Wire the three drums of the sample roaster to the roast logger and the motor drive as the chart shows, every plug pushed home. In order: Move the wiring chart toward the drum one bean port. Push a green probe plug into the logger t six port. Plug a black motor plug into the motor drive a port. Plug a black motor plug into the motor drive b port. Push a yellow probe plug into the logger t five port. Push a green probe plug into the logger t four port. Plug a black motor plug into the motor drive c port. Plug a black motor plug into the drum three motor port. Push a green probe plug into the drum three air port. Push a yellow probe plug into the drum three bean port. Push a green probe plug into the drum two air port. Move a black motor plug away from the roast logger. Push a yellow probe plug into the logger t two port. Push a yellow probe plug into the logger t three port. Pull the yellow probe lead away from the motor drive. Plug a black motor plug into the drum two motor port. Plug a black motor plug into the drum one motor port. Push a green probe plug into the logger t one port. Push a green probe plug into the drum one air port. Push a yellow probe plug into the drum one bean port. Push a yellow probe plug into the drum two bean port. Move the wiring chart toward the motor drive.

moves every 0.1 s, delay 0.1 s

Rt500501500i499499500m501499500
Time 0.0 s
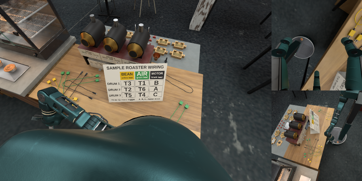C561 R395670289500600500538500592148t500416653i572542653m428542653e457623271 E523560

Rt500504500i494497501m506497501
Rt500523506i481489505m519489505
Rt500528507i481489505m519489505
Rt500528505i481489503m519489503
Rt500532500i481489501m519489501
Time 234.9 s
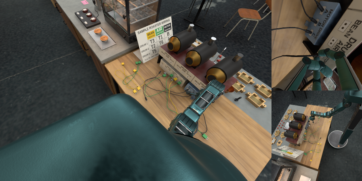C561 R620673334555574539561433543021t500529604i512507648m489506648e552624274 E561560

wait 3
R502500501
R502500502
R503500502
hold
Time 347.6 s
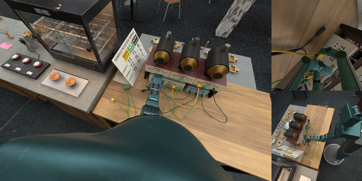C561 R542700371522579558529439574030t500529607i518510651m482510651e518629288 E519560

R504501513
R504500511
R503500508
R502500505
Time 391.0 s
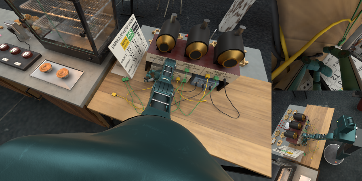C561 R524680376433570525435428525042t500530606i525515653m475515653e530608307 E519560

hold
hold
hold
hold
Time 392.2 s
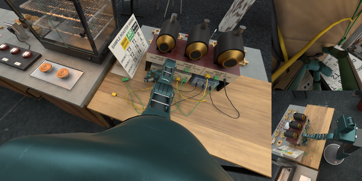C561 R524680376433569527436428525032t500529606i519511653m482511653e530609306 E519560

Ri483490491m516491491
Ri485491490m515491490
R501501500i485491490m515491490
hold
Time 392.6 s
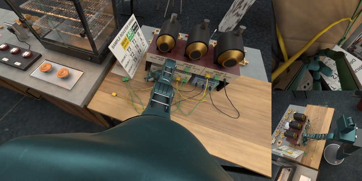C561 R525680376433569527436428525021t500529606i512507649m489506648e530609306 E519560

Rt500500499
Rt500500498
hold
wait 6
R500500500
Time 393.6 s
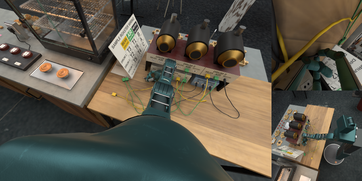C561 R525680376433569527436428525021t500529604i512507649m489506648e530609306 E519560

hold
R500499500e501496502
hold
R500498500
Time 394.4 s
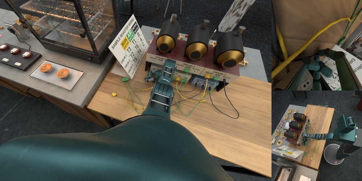C561 R524681376433569527436428525021t500529604i512507649m489506648e530608306 E519560

R500498500e500496501
R500497500e500494501
R500496500e500494501
R500497499e500497500
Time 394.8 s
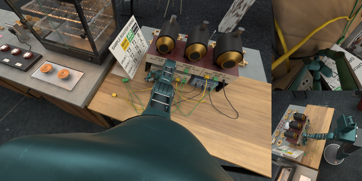C561 R524681376433569527436428525020t500529604i512507649m489506648e530608306 E519560

R500496500e500497500
R500496500e500496501
R500496500e500495501
R500496499e500497500
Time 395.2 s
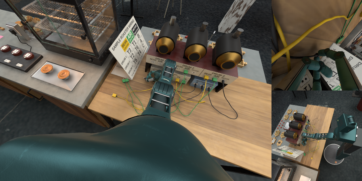C561 R524681376433569527436428525021t500529604i512507649m489506648e530608306 E519560

R500495500e500496500
R500495500e500495501
R500495500e500495501
R500496500e500496500
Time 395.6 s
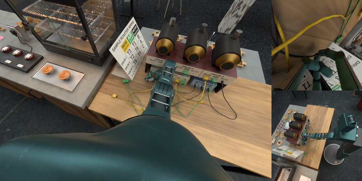C561 R525681376433569527436428525020t500529604i512507649m489506648e530608306 E519560

R500496500e500495500
R500495500e500495500
R500494500e500495500
R500495499e500496500
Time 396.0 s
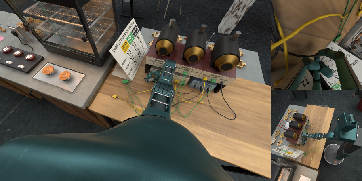C561 R525681376433569527436428525021t500529604i512507649m489506648e530608306 E519560

R500495499e500495500
R500495500e500494501
R500494500e500495501
R500494500e500495501
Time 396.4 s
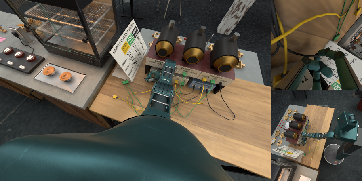C561 R525681376433569527436428525021t500529604i512507649m489506648e530608306 E519560

R500494500e500494501
R500494500e500494501
R500494500e500494501
R500494500e500494501
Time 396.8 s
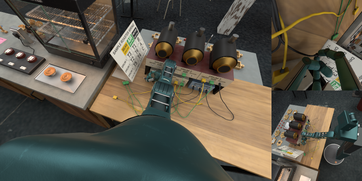C561 R525681376433569527436428525020t500529604i512507649m489506648e530608306 E519560

R500494500e500494501
R500494500e500495500
R500495500e500495500
R500495500e500494500
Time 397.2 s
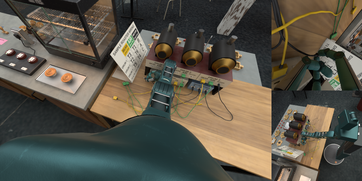C561 R525681376433569527436428525021t500529604i512507649m489506648e530608306 E519560

R500494500e500494501
R500494500e500494500
R500494500e500495500
R500494500e500495500
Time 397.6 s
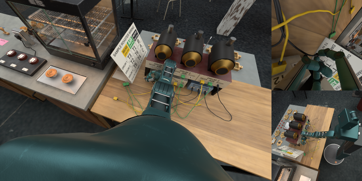C561 R525681376433569527436428525020t500529604i512507649m489506648e530608306 E519560

R500494500e500495500
R500495500e500494501
R499495500e500494501
R500494500e500495500
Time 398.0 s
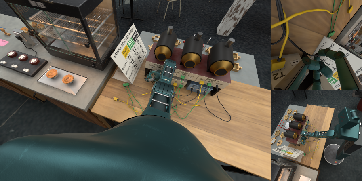C561 R525681376433569527436428525021t500529604i512507649m489506648e530608306 E519560

R500494500e500495500
R500495499e500496500
R500495500e500495500
R500495500e500495501
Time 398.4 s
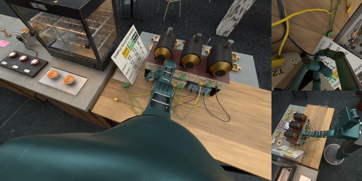C561 R525681376433569527436428525021t500529604i512507649m489506648e530608306 E519560

R500495500e500495501
R500496500e500496500
R500496500e500496500
R500495500e500496501
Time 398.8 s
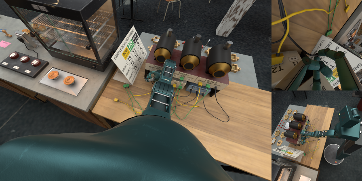C561 R525681376433569527436428525020t500529604i512507649m489506648e530608306 E519560

R500495500e500496501
R500496500e500496501
R500496500e500496500
R500496500e500497500
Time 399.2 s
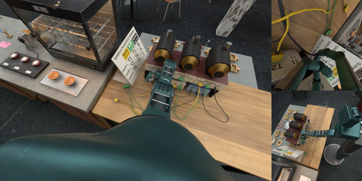C561 R525681376433569527436428525020t500529604i512507649m489506648e530608306 E519560

R500497500e500497500
R500497500e500497501
R500497500e500497501
R500497500e500497500
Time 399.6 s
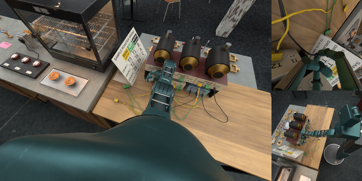C561 R525681376433569527436428525020t500529604i512507649m489506648e530608306 E519560

R500497500
hold
R499498500
R499498500e500496501
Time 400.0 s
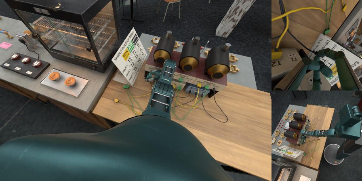C561 R525680376433569527436428525020t500529604i512507649m489506648e530609306 E519560

R500498500
R500498500
R500499499
hold
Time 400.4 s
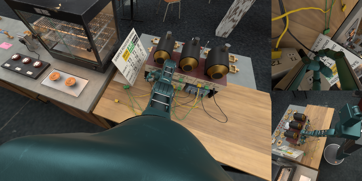C561 R524681376433569527436428525020t500529604i512507649m489506648e530609306 E519560

R500499500
hold
hold
hold
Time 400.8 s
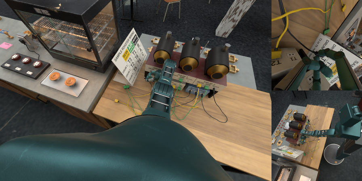C561 R524680376433569527436428525020t500529604i512507649m489506648e530609306 E519560

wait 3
R500501499500501500500
R501502498500504499500
R501504497499507499500
R501507496499510499500
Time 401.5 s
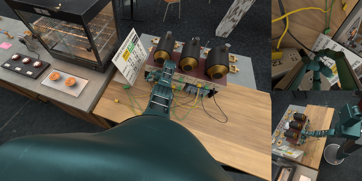C561 R525682375436570531437429530020t500529604i512507649m489506648e529612303 E519560

R501513495499514499500
R501520492499518498500
R502524492499518498500
R502525493499517498500
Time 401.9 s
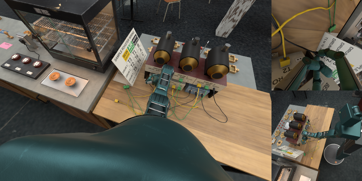C561 R526690373447572544444431546020t500529604i512507649m489506648e525622296 E519560

R502525495499515499500
R501525495499514499500
R501523496499511499500
R501521496499508499500
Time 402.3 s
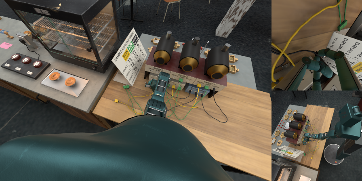C561 R527699371456573552452432556020t500529604i512507649m489506648e523625292 E519560

R501517498499506499500
R500514498499505500500
R500510499
R500508499500502500500
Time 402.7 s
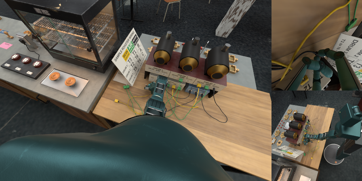C561 R527706371460574554456433559020t500529604i512507649m489506648e523624293 E519560

R500506500
R500504499
hold
hold
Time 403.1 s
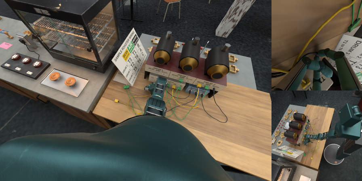C561 R527707371460574554456433560020t500529604i512507649m489506648e523624294 E519560

R500501500
hold
hold
Rt500500502i502501498m498501498
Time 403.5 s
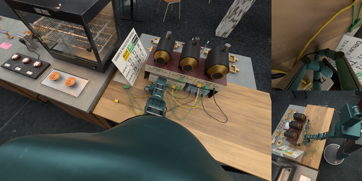C561 R527708371460574554456433560020t500529604i512507649m489506648e523624294 E519560

Ri508504499m492504499
Rt500500499i508504498m492504498
Ri511506501m489506501
Ri503502504m496502504
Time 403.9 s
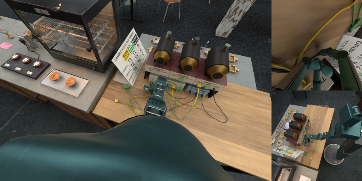C561 R527708371460574554456433560031t500529604i518511646m482510646e523624294 E519560

Ri498499503m502499503
Ri495497502m505497502
Rt500500501i497499502m503498502
Rt500500502m500500503
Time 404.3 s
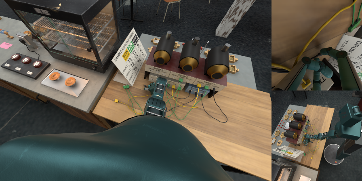C561 R527708371460574554456433560029t500529604i517510651m483510651e523624294 E519560

Rt500500502i500500502
Rt500500502
hold
R500499500
R500497500
R500494500
R500490500
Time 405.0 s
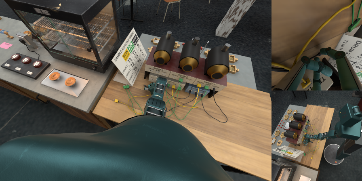C561 R527706371460574554456433560030t500529607i517510652m482510652e523624293 E519560

R500485500
R500477500
R501472498
R505472489498499499500
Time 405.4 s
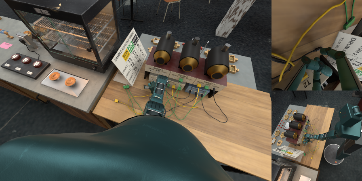C561 R527699371461574554456433560030t500529607i517510652m482510652e521628289 E519560

R511476477496498497500
R519486463494496495500
R525495451492495494500
R528500446492494494500
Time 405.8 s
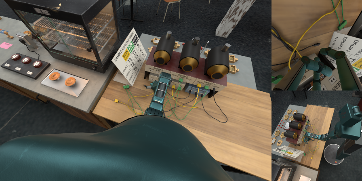C561 R535691356463581546449441563030t500529607i517510652m482510652e521633280 E519560

R527501447492494494500
R524504452492494494500
R521507458493495494500
R517511466495496495500
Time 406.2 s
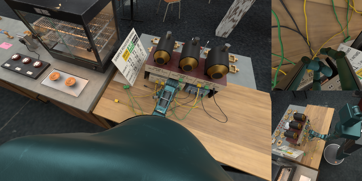C561 R544692338467587536441451564030t500529607i517510652m482510652e521638270 E519560

R514512473496497496500
R510510480497498497500
R508508485497499498500
R505505491498499498500
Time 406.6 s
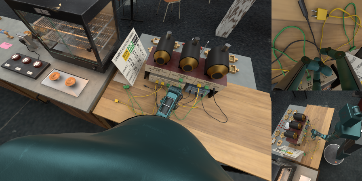C561 R550696326470591530436458564030t500529607i517510652m482510652e520640265 E519560

R503502495
hold
R500501499
hold
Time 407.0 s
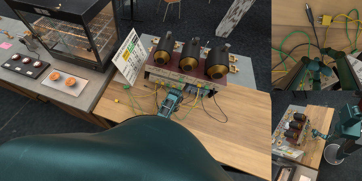C561 R550697325471591529435459564030t500529607i517510652m482510652e520640264 E519560

hold
hold
hold
R500503499500498500500
